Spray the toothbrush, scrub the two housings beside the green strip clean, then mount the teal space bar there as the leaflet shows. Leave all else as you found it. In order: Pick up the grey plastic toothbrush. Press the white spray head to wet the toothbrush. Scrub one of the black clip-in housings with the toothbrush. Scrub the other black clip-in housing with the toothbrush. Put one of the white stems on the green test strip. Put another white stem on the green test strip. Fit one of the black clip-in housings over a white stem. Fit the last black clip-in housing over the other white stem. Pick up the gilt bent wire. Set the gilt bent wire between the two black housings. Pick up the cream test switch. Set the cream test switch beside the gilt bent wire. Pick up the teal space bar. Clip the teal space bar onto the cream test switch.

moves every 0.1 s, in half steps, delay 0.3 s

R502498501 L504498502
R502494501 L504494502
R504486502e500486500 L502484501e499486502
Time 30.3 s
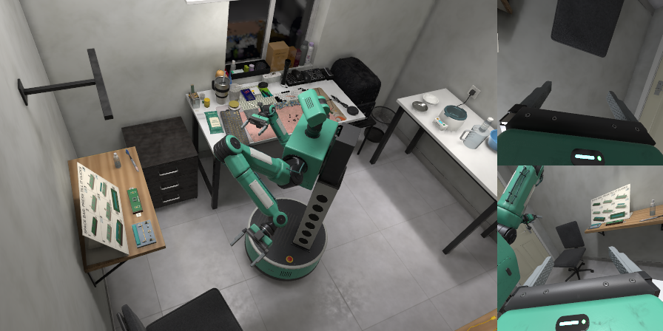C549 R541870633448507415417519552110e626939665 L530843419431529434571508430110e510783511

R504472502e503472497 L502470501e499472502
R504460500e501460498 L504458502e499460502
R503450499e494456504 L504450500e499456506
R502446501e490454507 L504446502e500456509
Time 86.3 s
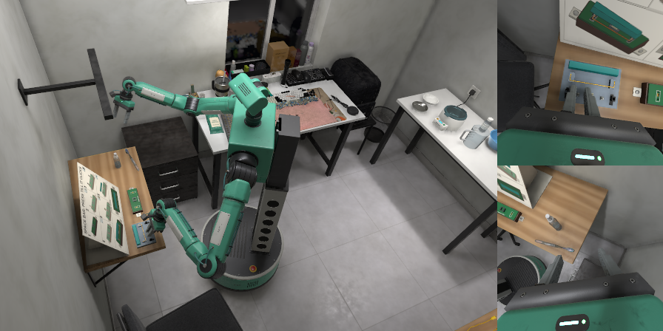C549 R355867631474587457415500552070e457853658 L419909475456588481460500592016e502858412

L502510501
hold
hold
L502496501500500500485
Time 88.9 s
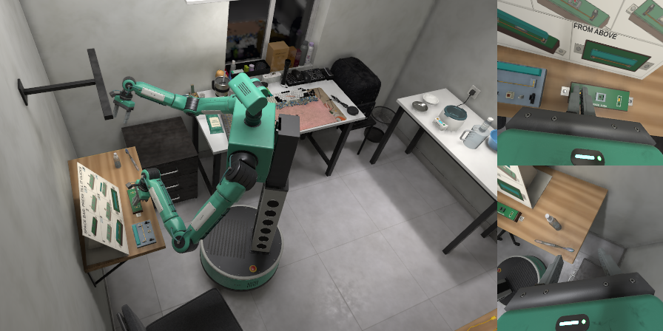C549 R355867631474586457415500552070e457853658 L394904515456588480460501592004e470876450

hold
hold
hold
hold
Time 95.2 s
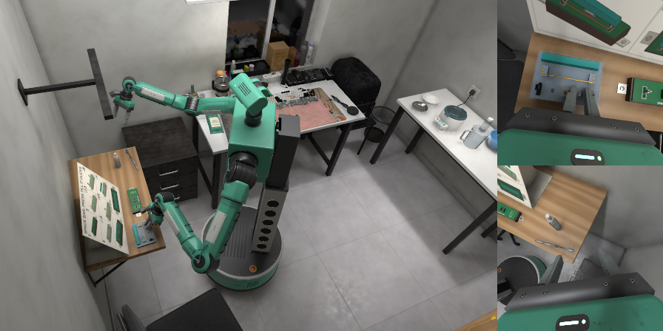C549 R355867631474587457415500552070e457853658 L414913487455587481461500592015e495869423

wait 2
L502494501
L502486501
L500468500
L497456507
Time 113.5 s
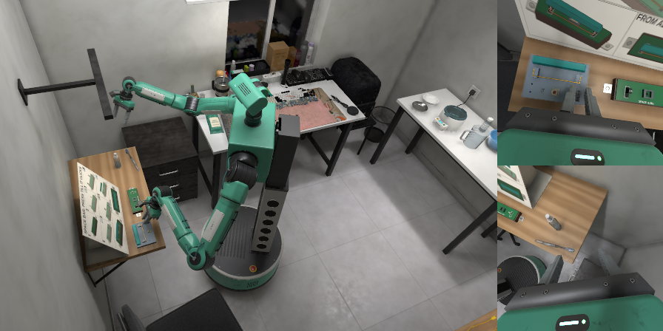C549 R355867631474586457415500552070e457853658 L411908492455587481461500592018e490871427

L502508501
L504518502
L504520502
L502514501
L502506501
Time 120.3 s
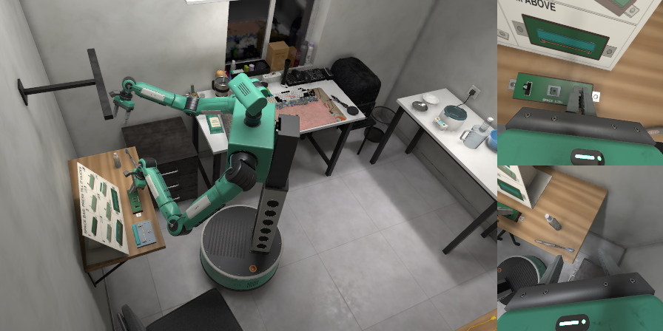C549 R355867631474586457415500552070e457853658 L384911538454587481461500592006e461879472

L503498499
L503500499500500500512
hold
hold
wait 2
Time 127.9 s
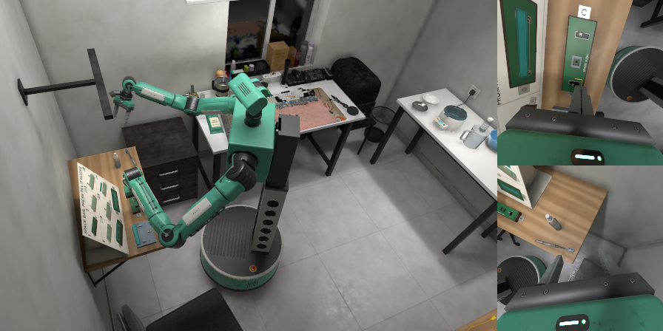C549 R355867631474587457415500552070e457853658 L399904521500600500592500539000e457859445

L496522518
L502520501
L503512499
L501506498
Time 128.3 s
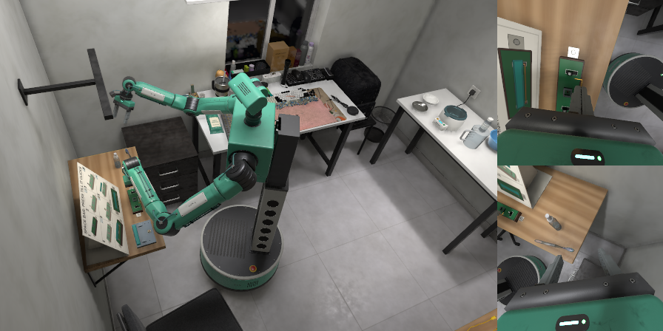C549 R355867631474586457415500552070e457853658 L394906536500600499592500539000e450860460

hold
hold
L503498499
hold
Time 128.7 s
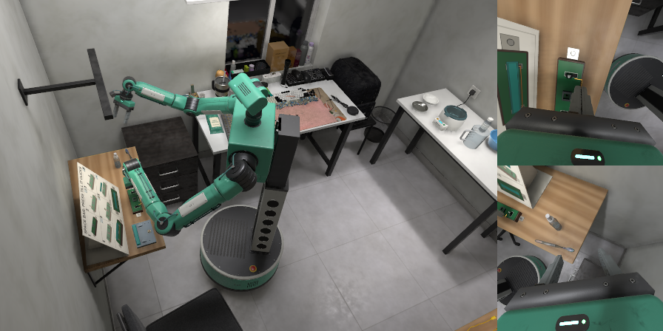C549 R355867631474586457415500552070e457853658 L394909536500600500592500539000e450861461

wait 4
L501506498
L501514498
L499514497
L495508498
L491502496
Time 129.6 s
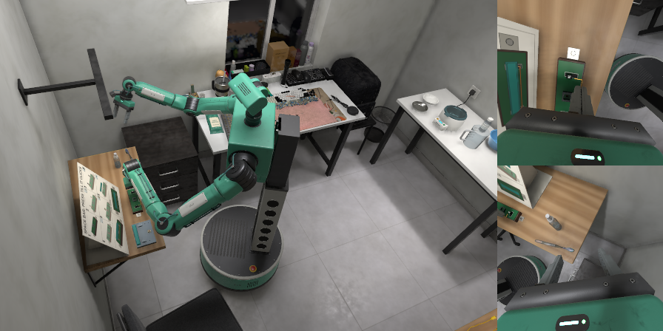C549 R355867631474586457415500552070e457853658 L394910536500600500592500539000e450861461

L491500496
hold
L497498497500500500500
hold
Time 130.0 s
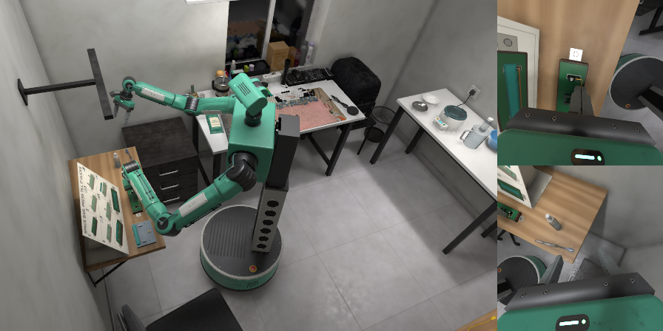C549 R355867631474586457415500552070e457853658 L393912535500600500592500539000e451862461

hold
L497498497
L494498495
L494498495
hold
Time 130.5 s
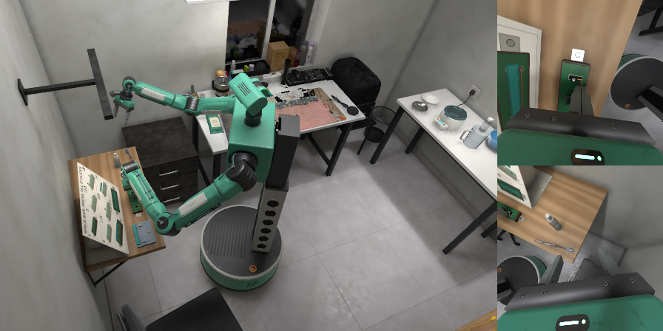C549 R355867631474586457415500552070e457853658 L392912535500600500592500540000e450862462

hold
L497498497
L497498497
L492498494
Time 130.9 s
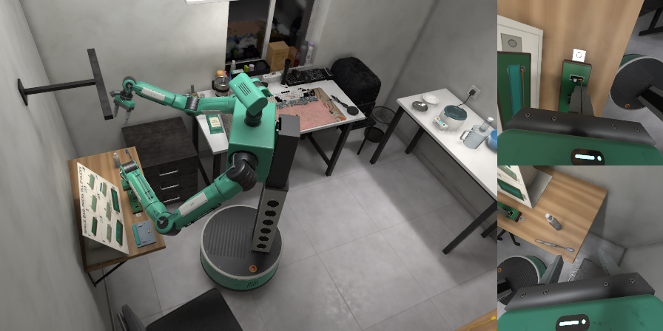C549 R355867631474586457415500552070e457853658 L391912535501600500592499540000e450861462

L488498492
L488498492
L488498492
hold
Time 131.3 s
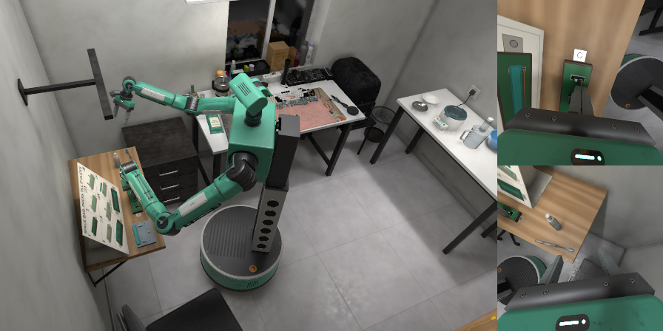C549 R355867631474586457415500552070e457853658 L391912535501600500592499539000e450861462

hold
L497498497
L504498500
hold
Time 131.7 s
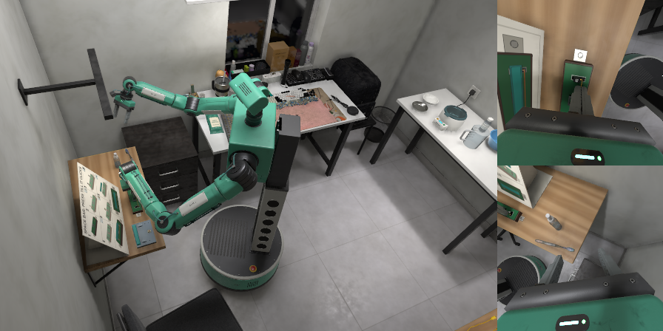C549 R355867631474586457415500552070e457853658 L391912534502600501592498539000e450861462

L504498500
hold
L504498500
hold
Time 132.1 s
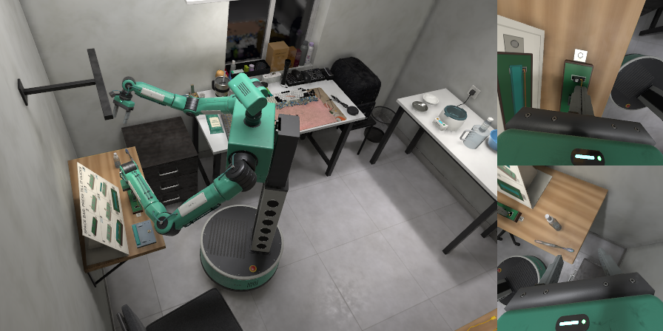C549 R355867631474586457415500552070e457853658 L391912534501600500592499539000e450861462

hold
L503498499
L501498498500500500514
hold
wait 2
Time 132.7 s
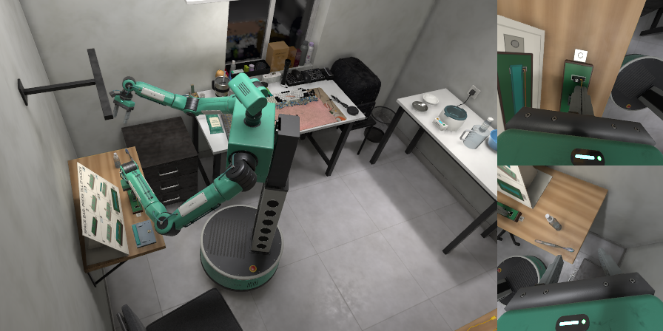C549 R355867631474586457415500552070e457853658 L391912534500600500592500539000e450861462

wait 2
L502486501
L503474499
L505464494499496502500
L508460486498490504500
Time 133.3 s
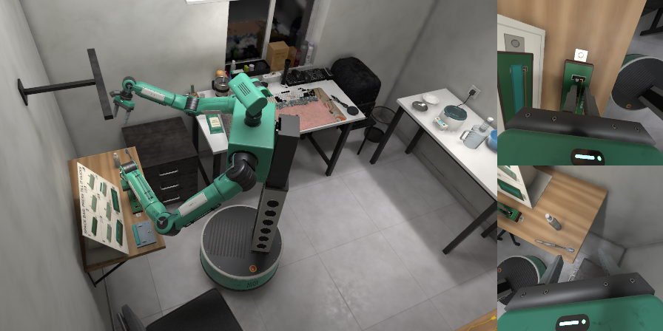C549 R355867631474586457415500552070e457853658 L391912534500600500592500540014e450861462

L512470473499480506500
L516486464499470508503
L520496461498466510500
L521500459498466510500
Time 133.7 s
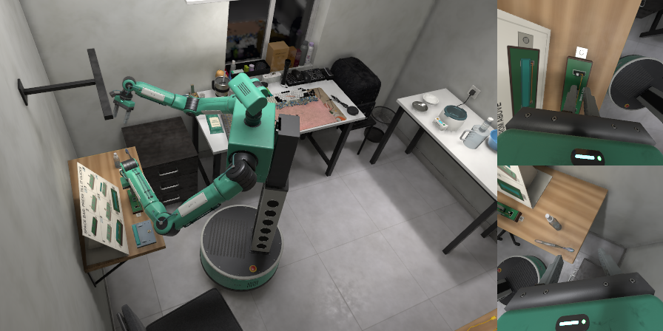C549 R355867631474586457415500552070e457853658 L392906533499600499590502543014e450860460

L523500460498468510500
L523498460500468511500
L521496459499466513500
L521498459499466513500
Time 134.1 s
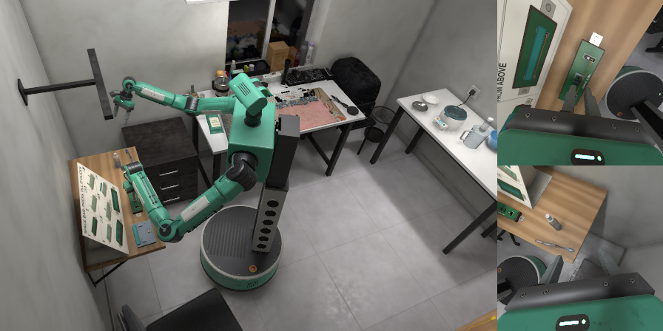C549 R355867631474586457415500552070e457853658 L395904525492600497577508563017e455861452

L522498462501468512500
L520498461501468512503e528500467
L521498459501466512500
L523498460503466512500
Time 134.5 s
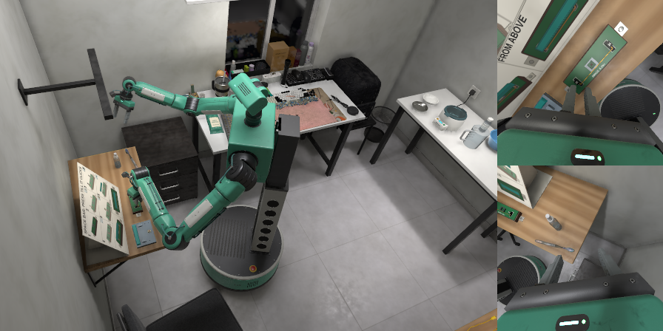C549 R355867631474586457415500552070e457853658 L400904516484598493558515580017e462863444

L520498461503468512500
L520498461503468512500
L520496461505468513500
L521496459504468515500
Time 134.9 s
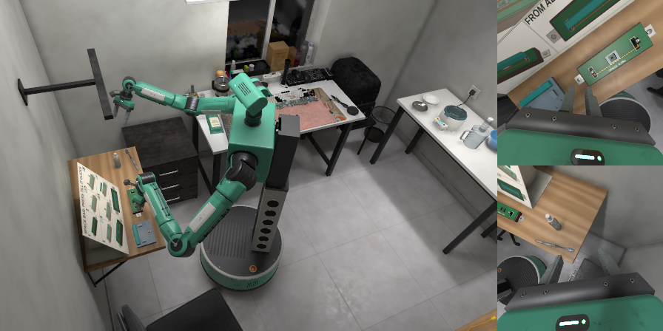C549 R355867631474586457415500552070e457853658 L404904508477597490535517592020e469864436

L523496460506470516503
L522498462507470514500
L520498461507468514500
L520498461507468514500
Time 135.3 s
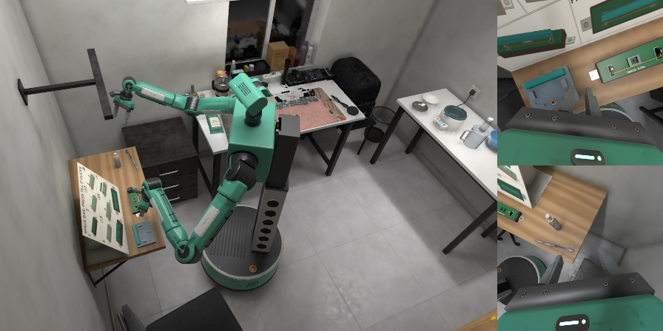C549 R355867631474586457415500552070e457853658 L408903499470594487510517598020e477864430

L522496462509470515500
L522498462508470517500
L521500463508470517500
L517504468509474515503
